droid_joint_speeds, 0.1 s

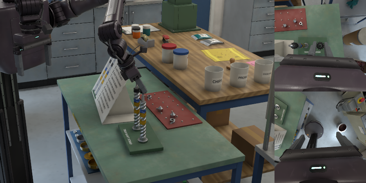R joints -20 142 48 117 -77 49 154, 396 -201 468, 0 0 -100, 0 -100 0, 110. L joints 117 29 -125 105 -77 -10 26, 542 230 275, 35 36 -87, 71 -70 0, 26. Torso joints 827. Base. Camera 1398 -1026 924, -53 75 -40, 82 58 0

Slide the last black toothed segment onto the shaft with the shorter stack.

[0.00, 0.00, 0.00, 0.00, 0.00, 0.00, 0.00, 0.00, -0.10, -0.04, -0.03, -0.03, 0.05, -0.08, 0.04, 0.86, 0.000, 0.000, 0.000, 0.00]
